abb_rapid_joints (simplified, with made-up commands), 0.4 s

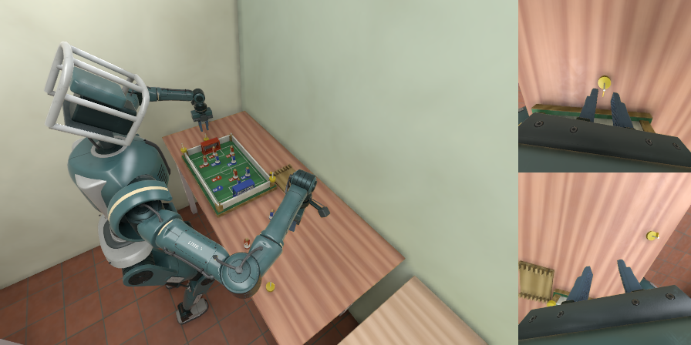R joints 90 67 -81 95 -89 99 -96, 461 -389 207, 0 0 -100, -84 -54 0, 46. L joints 87 68 -98 83 90 -79 97, 470 454 87, -1 0 -100, 99 -14 -1, 25. Torso joints 390. Base. Camera 100 -703 925, 38 58 -72, 84 -54 1
T_ROB_R: MoveAbsJ [89.9,67.3,-80.9,94.6,-89.2,98.8,-95.6], v10, fine, tool0;
T_ROB_R: g_MoveTo 46.0;
T_ROB_L: MoveAbsJ [86.6,68.4,-98.2,83.0,90.3,-78.9,96.6], v10, fine, tool0;
T_ROB_L: g_MoveTo 24.6;
Set_torso [390.5];
Set_base [0.0,0.0,0.0];

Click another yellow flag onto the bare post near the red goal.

T_ROB_L: MoveAbsJ [85.5,68.1,-98.4,82.8,90.0,-77.7,97.1], v20, fine, tool0;
Set_base [0.1,0.1,0.0];
